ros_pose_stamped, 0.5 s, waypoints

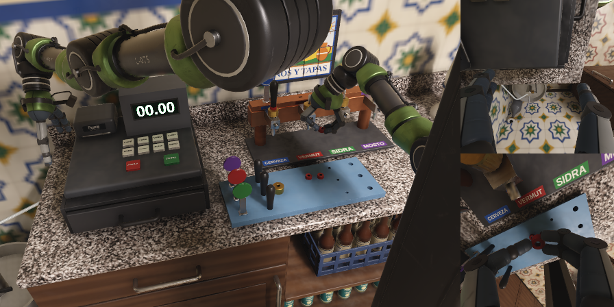R 572 -118 1057, 3 3 -100, -34 -94 -4, 12, tips 0 -16 129, 12 14 131, -12 14 131. L 580 627 1149, 0 0 -100, -99 12 0, 126, tips 0 75 145, 12 -74 147, -12 -74 147. Base. Camera -289 327 1687, 79 -15 -60, -21 -98 -4
right_pose: {position: {x: 0.5724, y: -0.1181, z: 1.0568}, orientation: {x: -0.984, y: 0.175, z: -0.011, w: 0.016}}
right_gripper: {position: 0.0125}
right_thumb: {thumb_x: 0.0000, thumb_y: -0.0159, thumb_z: 0.1289}
right_index: {index_x: 0.0115, index_y: 0.0136, index_z: 0.1305}
right_middle: {middle_x: -0.0115, middle_y: 0.0137, middle_z: 0.1307}
left_pose: {position: {x: 0.5802, y: 0.6273, z: 1.1493}, orientation: {x: 0.663, y: -0.749, z: 0.000, w: 0.001}}
left_gripper: {position: 0.1261}
left_thumb: {thumb_x: 0.0000, thumb_y: 0.0752, thumb_z: 0.1454}
left_index: {index_x: 0.0115, index_y: -0.0741, index_z: 0.1465}
left_middle: {middle_x: -0.0115, middle_y: -0.0741, middle_z: 0.1465}
base: {forward: 0.0000, left: 0.0000, turn_left: 0.000}

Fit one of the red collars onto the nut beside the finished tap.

right_pose: {position: {x: 0.6801, y: -0.1175, z: 1.1354}, orientation: {x: -0.984, y: 0.175, z: -0.004, w: 0.013}}
right_gripper: {position: 0.0103}
right_thumb: {thumb_x: 0.0000, thumb_y: -0.0148, thumb_z: 0.1291}
right_index: {index_x: 0.0115, index_y: 0.0124, index_z: 0.1301}
right_middle: {middle_x: -0.0115, middle_y: 0.0129, middle_z: 0.1308}
left_pose: {position: {x: 0.5801, y: 0.6274, z: 1.1492}, orientation: {x: 0.663, y: -0.749, z: 0.000, w: 0.001}}
